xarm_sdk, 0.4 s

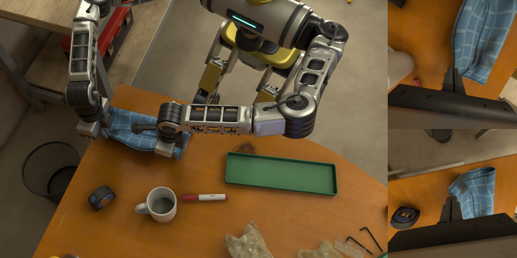R 548 -197 76, -2 8 -100, -95 -30 0, 2. L 487 -11 75, 3 -9 -100, -95 -30 0, 2. Base. Camera 798 260 1018, -39 -23 -89, -55 84 2
right.set_servo_cartesian([548.3, -197.3, 75.9, -179.9, 4.6, -72.5])
right.set_gripper_position(15)
left.set_servo_cartesian([486.7, -10.9, 75.0, 179.9, -5.1, -72.4])
left.set_gripper_position(15)
base.move(0.0, 0.0, 0.0)

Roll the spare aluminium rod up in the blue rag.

right.set_servo_cartesian([478.4, -219.6, 115.4, -180.1, 4.7, -72.6])
right.set_gripper_position(0)
left.set_servo_cartesian([420.1, -31.4, 113.4, 179.8, -5.0, -72.4])
left.set_gripper_position(0)
base.move(0.2, 0.1, 0.0)
